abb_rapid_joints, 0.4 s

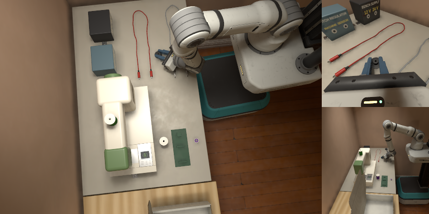R joints -9 62 135 -135 66 13, 491 -77 780, 60 -55 -58, -67 -74 1, 19. Torso joints 549. Camera 577 390 1968, -4 -17 -98, -98 19 0
MoveAbsJ [-8.9,61.9,134.6,-135.4,65.7,13.4], vmax, fine, tool0;
g_MoveTo 19.2;
Set_torso [549.4];

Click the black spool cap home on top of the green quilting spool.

MoveAbsJ [-8.9,60.9,135.2,-135.3,65.4,13.1], vmax, fine, tool0;
g_MoveTo 7.2;
